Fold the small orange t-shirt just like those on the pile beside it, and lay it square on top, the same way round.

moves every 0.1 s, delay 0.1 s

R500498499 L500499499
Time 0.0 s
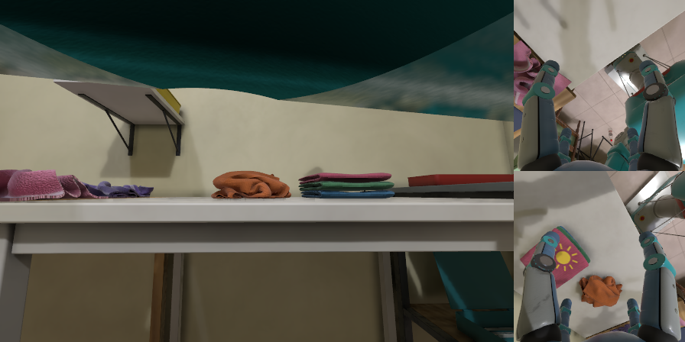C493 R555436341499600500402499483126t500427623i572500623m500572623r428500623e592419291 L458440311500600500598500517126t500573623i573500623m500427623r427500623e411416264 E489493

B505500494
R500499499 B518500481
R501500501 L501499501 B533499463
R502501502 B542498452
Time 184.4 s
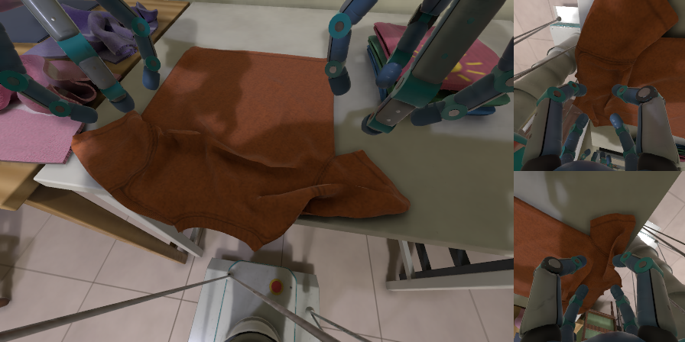C557 R528526286492600502451498413051t500468623i532500623m500532623r468500623e605470285 L470531293531592476443538573050t500532623i532500623m500468623r469500623e385455301 E509557

R502499512 L502499512e504498503 B486500500
R502498513501500500500 L502498512 B486500500
R502499513 L502498513 B486500500
R502499513 L501499513 B486500500
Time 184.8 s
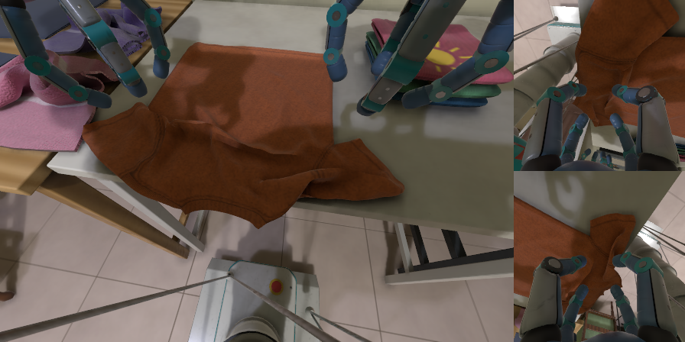C557 R530526291492600502451498413051t500468623i532500623m500532623r468500623e606470285 L471531299531592476443538573050t500532623i532500623m500468623r469500623e387455303 E509557

R502499511 L501499511 B487500500
R502498509 L502499509 B489500500
R501499508 L502499508 B491500500
R500499506 L501499506 B493500500
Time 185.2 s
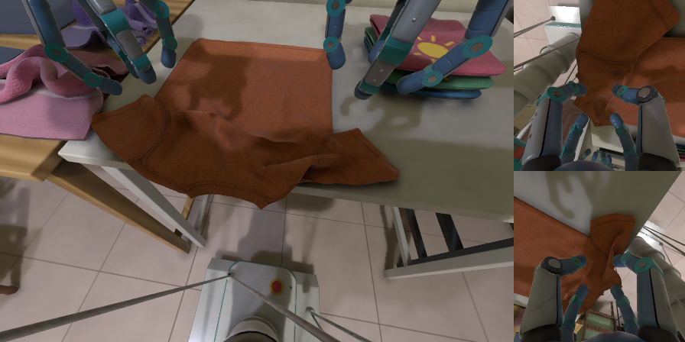C557 R531526296492600503451498413051t500468623i532500623m500532623r468500623e606470284 L472531304531592476443538573050t500532623i532500623m500468623r469500623e388455303 E509557

R500499502 B496500500
hold
hold
hold
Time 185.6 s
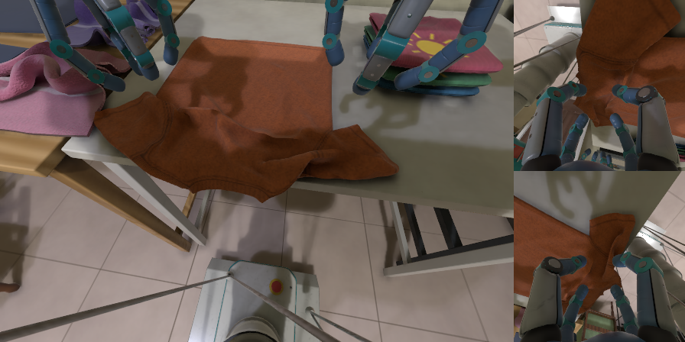C557 R531526297492600503451498413051t500468623i532500623m500532623r468500623e606470284 L472531305531592476443538573050t500532623i532500623m500468623r469500623e389456303 E509557

hold
R499499497500501500500t500499500i501500500m500501500r499500500 L498498499501502501500t500503500i503500500m500497500r497500500
R498499496500502499500 L496499500502504502500
R498500495500503499500 L495499501503505502500
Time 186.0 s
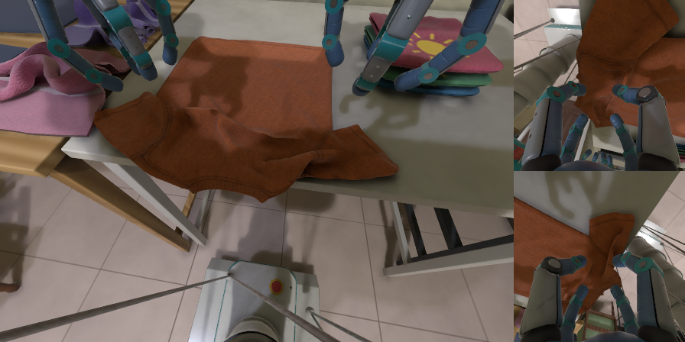C557 R530526297492600502450498413051t500468623i532500623m500532623r468500623e606470284 L471531305530593477444537575053t500533623i533500624m500467623r468500623e389455303 E509557

R497500494500504499500 L494499501504506503500
R497501494499504499500 L493499502504507503500
R497502494499504499500 L492500503504507503500
R497504493500504499500 L490501504505508504500
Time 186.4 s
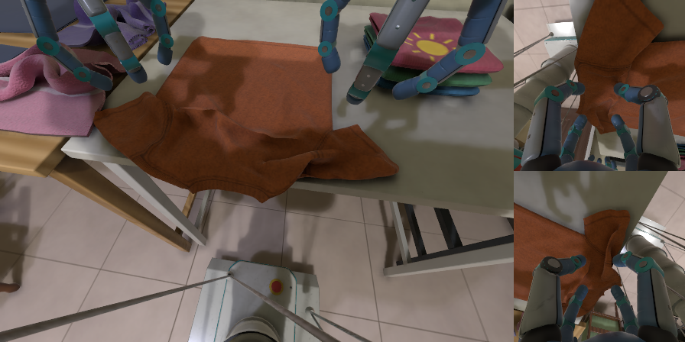C557 R529527295494600502445498416052t500467623i533500623m500533623r467500623e604470285 L468531306524595479451530582056t500535623i534500624m500465623r466500623e389454303 E509557

R497504493500504499500 L489501504505508504500
R497505493499505499500 L489501504505508504500
R497506493499505498500 L488502505505509504500
R498507493499505498500 L487503506505509504500
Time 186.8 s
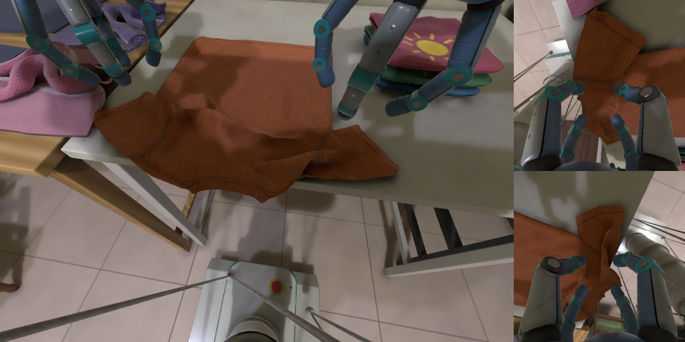C557 R528530292496600502440499420052t500467623i533500623m500533623r467500623e602472285 L463533308516597484460521589056t500535623i535500624m500465623r466500623e389453303 E509557

R498507493500505499500 L487504506506509504500
R497507494500504499500 L487504506505509504500
R497508494499504499500 L487504506505508504500
R498509495499503499500 L487506507505507504500
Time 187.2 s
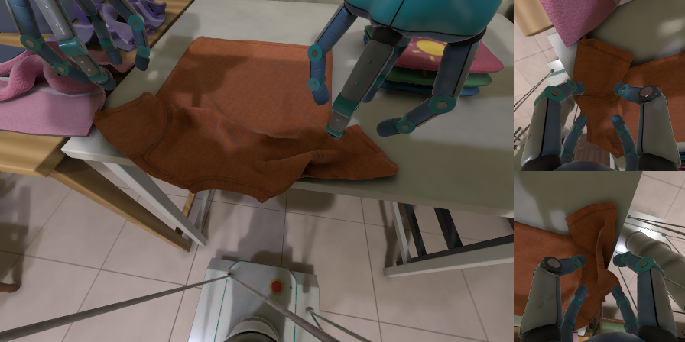C557 R527534290498600501434500424052t500467623i533500623m500533623r467500623e600474286 L457535312509599490471512595056t500535623i535500624m500465623r466500623e388453302 E509557

R499509496500503499500 L488508506505507504500
R499509496 L488511506504507503500
R498509496500502500500 L488515506503507503500
R498509496500502500500 L489516506503506503500
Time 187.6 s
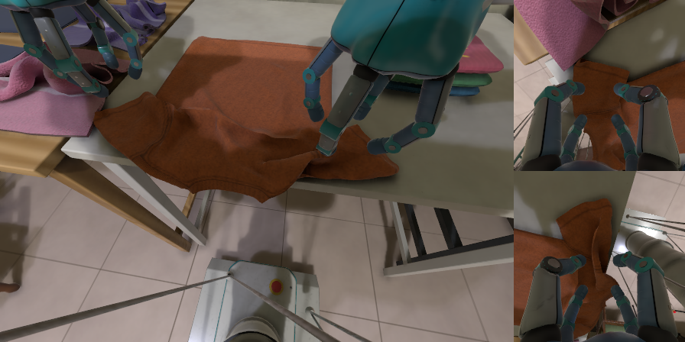C557 R526538288499600501432500427052t500467623i533500623m500533623r467500623e599477286 L452540315503600497481504598056t500535623i535500624m500465623r466500623e387454302 E509557

R499507497 L491514505503504502500
R500504498500501499500 L494508503502502501500
hold
R500499499500500500500
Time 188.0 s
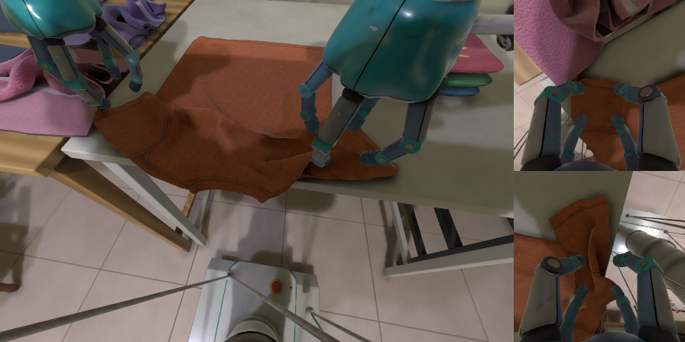C557 R526541287500600500430500429052t500467623i533500623m500533623r467500623e598480286 L449545317500600500487500599056t500535623i535500624m500465623r466500623e387457302 E509557

hold
hold
hold
R506498501500498500500t500498500i501500500m500501500r498500500
R511499503500496500500 L501499499
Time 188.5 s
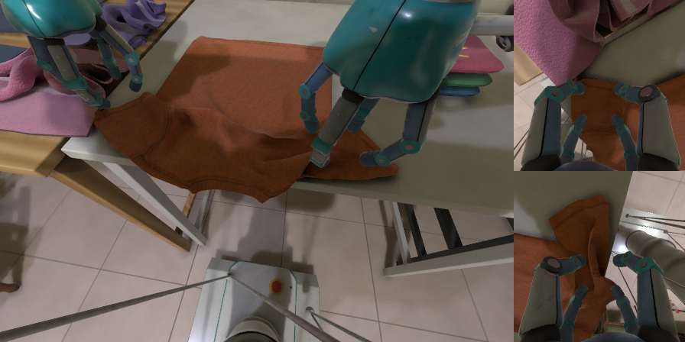C557 R526541287500600500430500429052t500467623i533500623m500533623r467500623e598480286 L449545317500600500487500599056t500535623i535500624m500465623r466500623e387457302 E509557

R514500504500495500500r499500500
R515500505500494500500i501500500
R516500505500493500500m500501500 L500500500
R517501505500493500500 Le504498502
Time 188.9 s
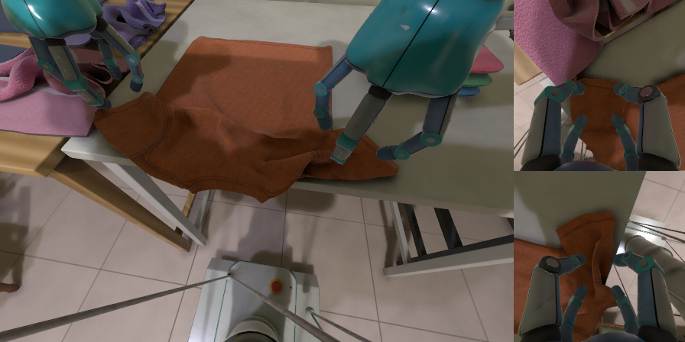C557 R532542289500600500435500424055t500465623i534500623m500534623r466500623e603479284 L449545317500600500487500599056t500535623i535500624m500465623r466500623e387457302 E509557

R517503506500493500500 L501501499
R516503505500492500500 L501501499
R514503504500492500500 L500502499
R511504503500492500500 L500502500
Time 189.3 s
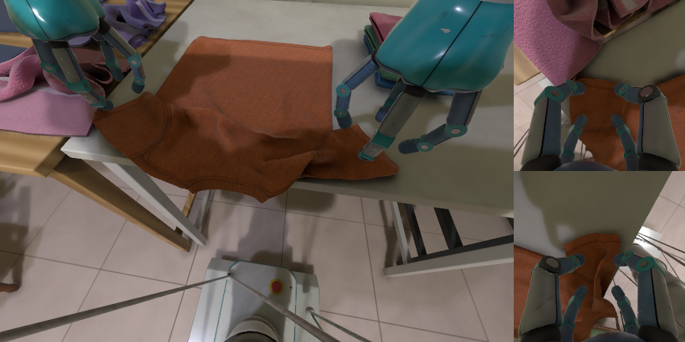C557 R539543292500600500445500417056t500465623i534500623m500534623r466500623e609477281 L449546317500600500487500599056t500535623i535500624m500465623r466500623e388457302 E509557

R509505503500492500500 L501502499
R507505502501493500500 L500503499
R505506501 L500504499
R503507500500499500500 L500505499
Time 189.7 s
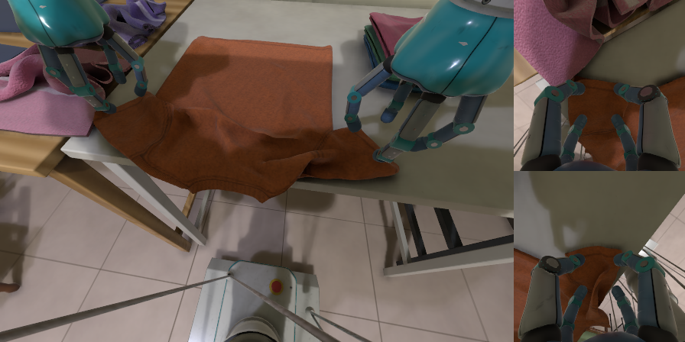C557 R543545293500600500455500411056t500465623i534500623m500534623r466500623e613477278 L450548317500600500487500599056t500535623i535500624m500465623r466500623e388458303 E509557

R502508500 L500507499
R502509500 L500508500
R501508500e499502500 L500508500
R501508500 L500507499
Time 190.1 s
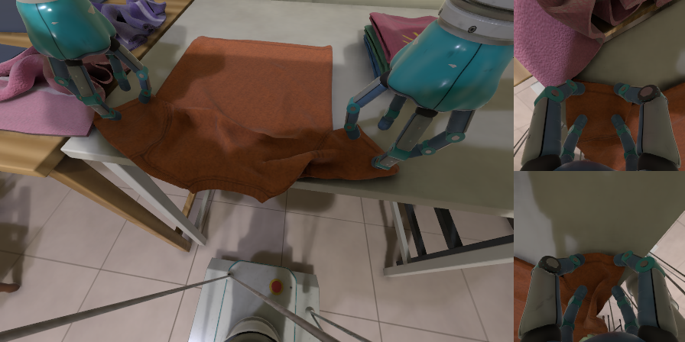C557 R545550293500600500456500410056t500465623i534500623m500534623r466500623e613480277 L450551317500600500487500599056t500535623i535500624m500465623r466500623e389460303 E509557

R500507500 L500507499
R500506499 L500506499
R500503499 L500503499
hold
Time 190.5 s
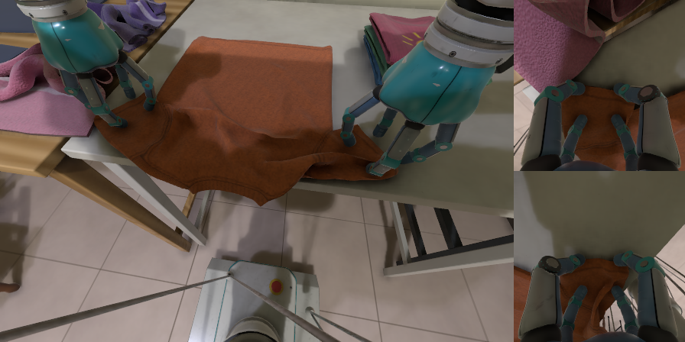C557 R545553294500600500455500410056t500465623i534500623m500534623r466500623e613481277 L450555317500600500487500599056t500535623i535500624m500465623r466500623e389462304 E509557

hold
hold
Rt500504500i496500500m500496500r504500500 Lt500496500i495500500m500504500r504500500
Rt500505500i495500500r505500500 L500500500t500495500i494500500m500505500r505500500
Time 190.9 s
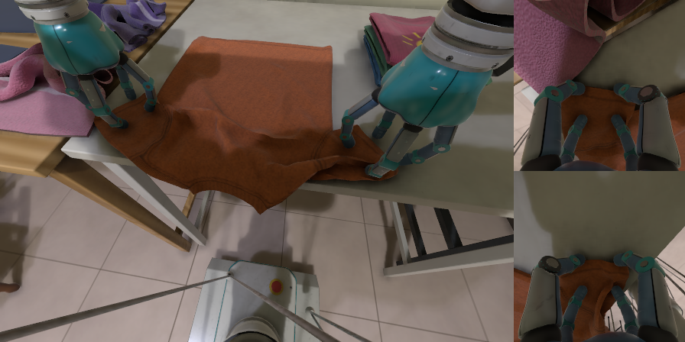C557 R545554294500600500455500410056t500466623i534500623m500534623r466500623e613481277 L450555317500600500487500599055t500534623i534500623m500466623r466500623e389463304 E509557

Rt500505500m500496500r505500500 L500501500r505500500
Rt500505500i495500500m500496500r505500500 Lt500495500i494500500m500505500r505500500
Rt500505500i495500500m500496500r505500500 Lt500495500i495500500m500505500r505500500
Rt500505500i495500500m500496500r505500500 Li495500500m500505500r505500500
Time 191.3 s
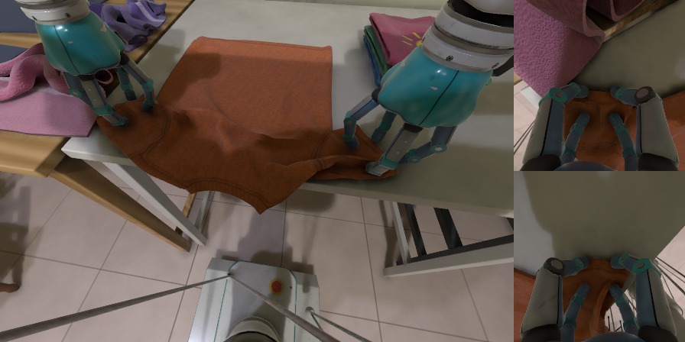C557 R545554294500600500455500410044t500472623i529500623m500530623r472500623e613481277 L450555317500600500487500599044t500528623i528500623m500471623r471500623e390463304 E509557

Rt500505500i495500500m500496500r505500500 Lt500496500i495500500m500505500r505500500
Rt500505500i495500500m500496500r505500500 L499501499t500496500i495500500m500505500r505500500
Rt500505500i495500500m500496500r505500500 Lt500496500i495500500m500505500r504500500
Rt500505500i495500500m500496500r505500500 Lt500496500i495500500m500505500r504500500
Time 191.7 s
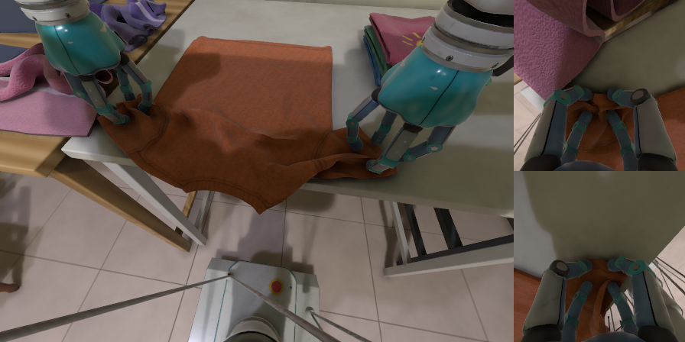C557 R545554294500600500455500410034t500478623i523500623m500525623r477500623e613481277 L450555317500600500487500599033t500523623i522500623m500476623r477500623e390463304 E509557

Rt500505500i495500500m500496500r506500500 L500501499t500496500i495500500m500504500r504500500
Rt500505500i495500500m500496500r506500500 Lt500496500i496500500m500504500r504500500
R500500500t500505500i495500500m500496500r506500500 Lt500495500i496500500m500504500r504500500
R500501500t500505500i495500500m500495500r506500500 Lt500495500i496500500m500504500r504500500
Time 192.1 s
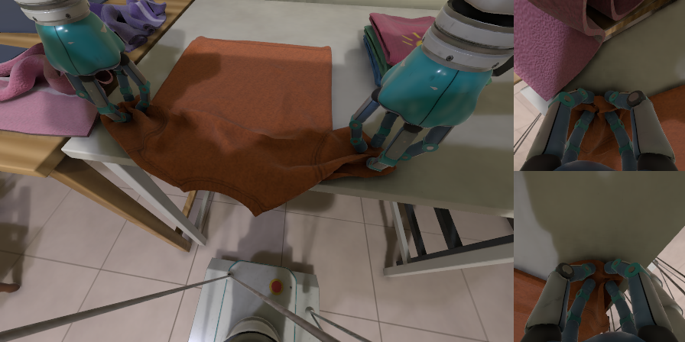C557 R545554294500600500455500410023t500484623i518500623m500521623r483500624e613481277 L450555317500600500487500599024t500518623i517500623m500481623r481500623e390463304 E509557

R500502499t500505500i495500500m500495500r506500500 Lt500495500i496500500m500504500r504500500
R500502499t500505500i495500500m500495500r506500500 L499502500t500495500i496500500m500504500r504500500
Rt500505500i494500500m500495500r506500499 Lt500495500i496500500m500504500r504500500
R500502499t500505500i494500500m500495500r507500499 L499501499t500495500i496500500m500504500r504500500
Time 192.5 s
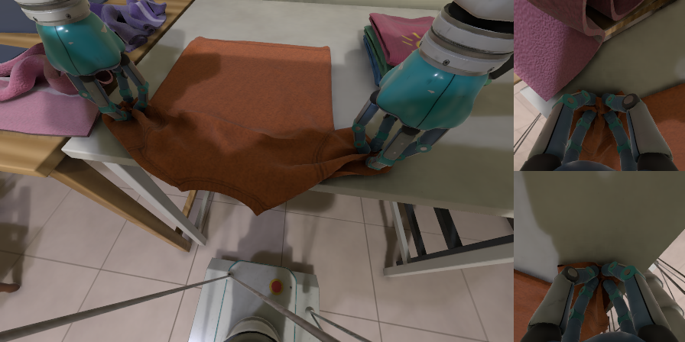C557 R545555294499600500455500410013t500490623i513500624m500517623r489500624e613482277 L450555317501600500487500599015t500513623i513500623m500485623r484500623e390463304 E509557

Rt500506500i494500500m500494500 Lt500494499i496500500m500505500r504500500
Rt500506500i494500500m500494500r506500500 Lt500494499i495500500m500505500r505500500
Rt500501499i492500500m500493500r507500502 Lt500498499i497500500m500506500r505500500
R500502500t500501498i497500498m500496499r508500501 Li499500500m500502500r506500500
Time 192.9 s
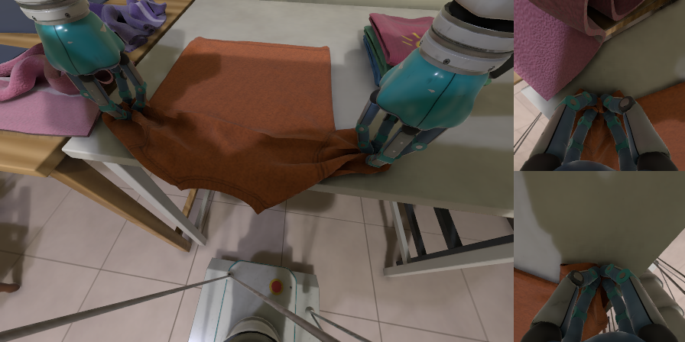C557 R545554294499600500455500410008t500493625i510500625m500514625r493500625e613482278 L450555317501600500487500599011t500511625i512500624m500487624r487500624e390463304 E509557

R501502500t500507497i493500496m500494497r508500498 L499502500i500500499m500501499r507500499
R501502499t500512496i488500493m500489494r510500492 L499501500r506500499
Rt500515493i485500491m500485491r514500488 Lt500494497i492500496m500509496r507500496
Lt500490495i487500494m500514494r512500493
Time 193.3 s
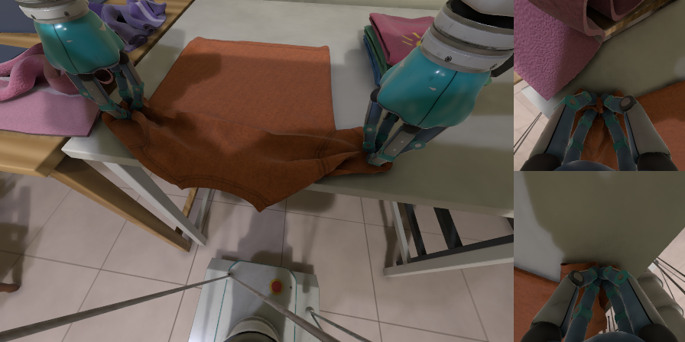C557 R545554294499600500455500410006t500493625i505500623m500512624r496500626e613481277 L450555317501600500487500599011t500511624i512500624m500487624r489500625e389463304 E509557

Lt500489495i485500493m500515493r513500492
Rm500486493 Lm500514493
Lt500490495
R500501499 L500501499
R500502499 L500502499
Rr514500491
hold
L499501500
hold
R501501499
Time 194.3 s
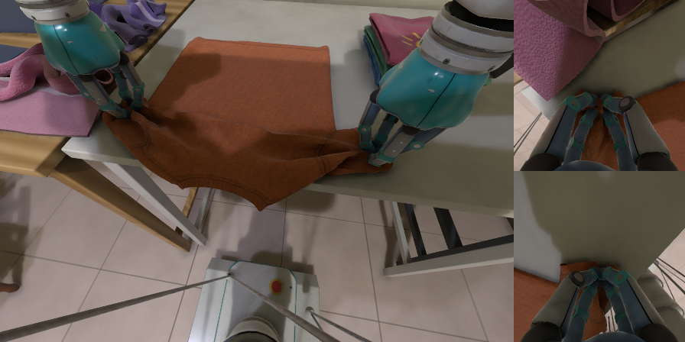C557 R545554294500600500455500410005t500493625i505500623m500512623r495500624e613482278 L450555317501600500487500599008t500510624i510500623m500489624r490500624e390463304 E509557

L500501499
hold
hold
R500502499
hold
hold
L500502500
R501501499
L499501499
hold
hold
Rt500516491i485500490m500483490r518500488 Lt500488493i484500491m500517491r516500490
Rt500522486i476500482m500474483r526500480 Lt500481488i475500483m500525483r525500483
Rt500527481i470500475m500468476r532500472 Lt500477484i469500476m500531476r531500476
Lt500477484
R500501499r532500472 Lr530500476
Rt500526481
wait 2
R500495499 L499495499
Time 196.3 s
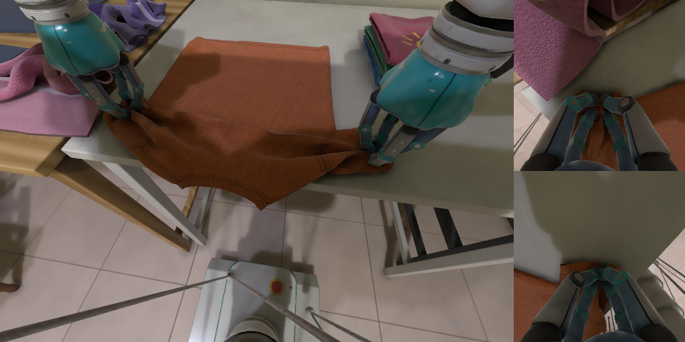C557 R545554294500600500455500410004t500494625i504500623m500511623r496500624e613482277 L450555317500600500487500599006t500509623i510500623m500490623r491500623e389463304 E509557

R500490499 L499490498
R500489499500501501500 L498489497500499499500
R500491498500502502500 L498491496499498498500
R500492498499503504500 L498493496499497496500
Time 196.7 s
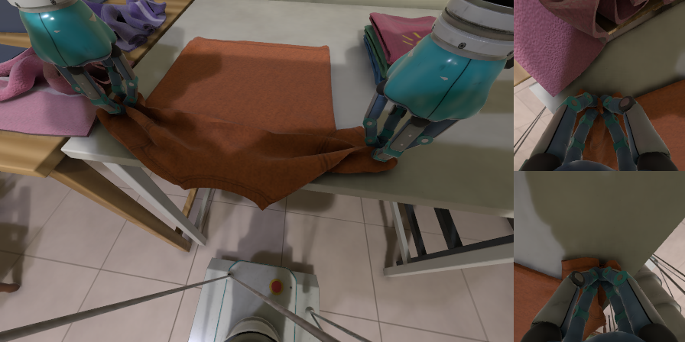C557 R545551293499600500455499411004t500494625i504500623m500511623r496500624e613480277 L449552316501600499485501599006t500509623i509500623m500490623r491500623e388461303 E509557

R500493499499504505500 L497494496498496495500
R500495499499505505500 L496494495498496495500
R500495498499505505500 L497495494498496495500
R500496498500504506500 L497496494498496495500
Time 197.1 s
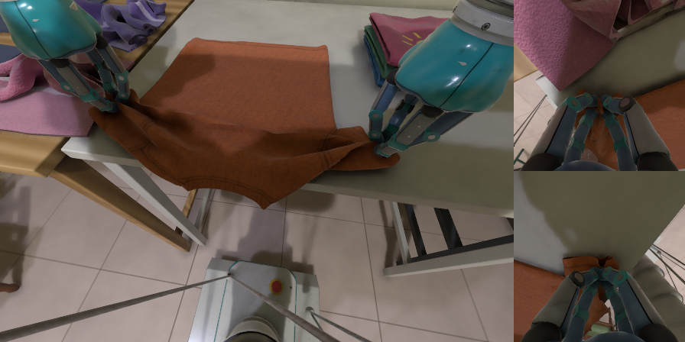C557 R545549293492600499449495414004t500494625i504500623m500511623r496500624e617480275 L448550315508600497480505598006t500509623i509500623m500490623r491500623e384460300 E509557

R500497498500504506500 L497497495498496495500
R500497498499504505500 L496497494498496495500
R499498498499504504500 L497498494498496496500
R499498499500504504500 L497498495498496497500
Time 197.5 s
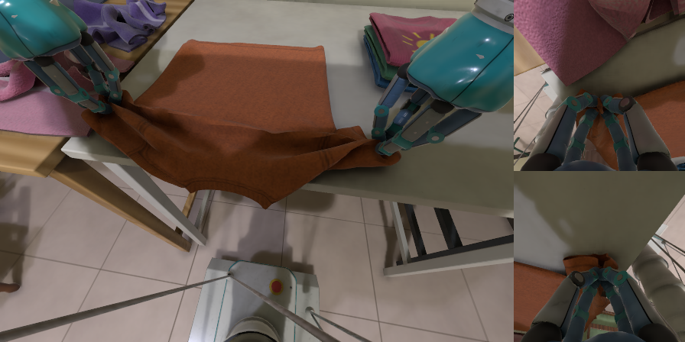C557 R544548292483599499445490417004t500494625i504500623m500511623r496500624e620480272 L447549312516599494475509596006t500509623i509500623m500490623r491500623e379459296 E509557

R500499499500503503500 L498499496498497497500
R500499499 L499499497
hold
hold
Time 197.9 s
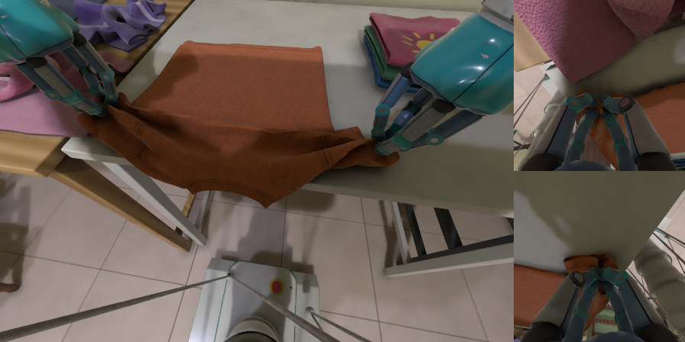C557 R544548292480598499442488419004t500494625i504500623m500511623r496500624e622481270 L446549311519598493472513595006t500509623i509500623m500490623r491500623e377459294 E509557

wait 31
R499500498 L499500499
R498501497 L499502499
R498502496 L498503499
R497503497 L499504499
R497504496 L499504498
